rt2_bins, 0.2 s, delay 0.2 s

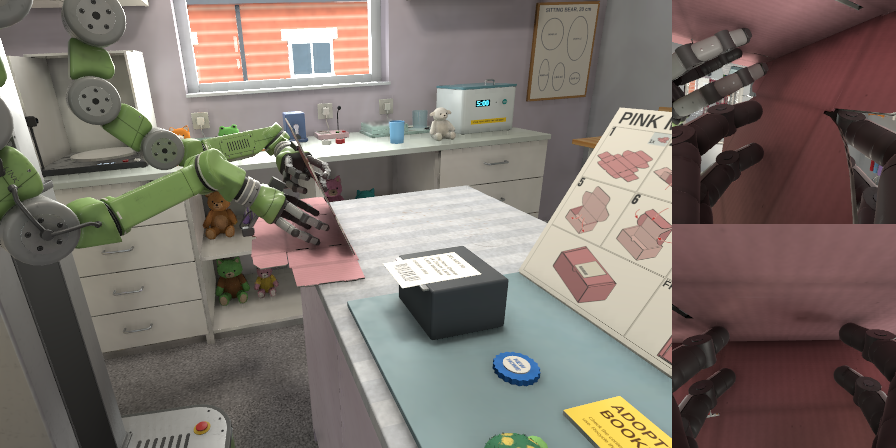R 503 21 880, 81 9 -58, -11 99 1, 79, tips 18 -47 147, 18 48 147, -18 48 147, -18 -48 147. L 517 145 946, 35 -88 -31, 91 40 -12, 40, tips 18 33 147, 18 -24 146, -18 -23 146, -18 27 146. Base. Camera 442 -850 1208, 12 93 -35, 99 -14 -5

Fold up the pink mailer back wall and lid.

0 128 128 128 128 128 128 91 128 127 128 128 128 128 128 128 128 128 128 128 118 129 120 133 108 122 100 128 134 128 128 125 128 128 125 128 128 132 127 128 128 128
